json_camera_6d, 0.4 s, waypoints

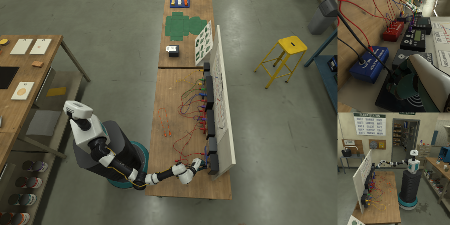R 254 387 1320, 79 30 53, 3 -88 47, 4, tips 16 33 124, 16 58 125, 7 46 63, -10 43 56, -22 42 51. Base. Camera 1562, -5 -47 -88
{"arm": {"position": [0.254, 0.387, 1.320], "rotation": [-0.607, 0.355, 0.711, 0.029, -0.884, 0.466], "gripper": 0.004, "thumb": [0.016, 0.033, 0.124], "index": [0.016, 0.058, 0.125], "middle": [0.007, 0.046, 0.063], "ring": [-0.010, 0.043, 0.056], "little": [-0.022, 0.042, 0.051]}, "base": [0.000, 0.000, 0.000]}

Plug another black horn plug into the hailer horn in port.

{"arm": {"position": [0.258, 0.389, 1.319], "rotation": [-0.581, 0.373, 0.724, 0.016, -0.883, 0.468], "gripper": 0.000, "thumb": [0.018, 0.049, 0.119], "index": [0.019, 0.041, 0.119], "middle": [0.007, 0.046, 0.062], "ring": [-0.010, 0.043, 0.055], "little": [-0.022, 0.042, 0.050]}, "base": [0.000, 0.000, 0.000]}
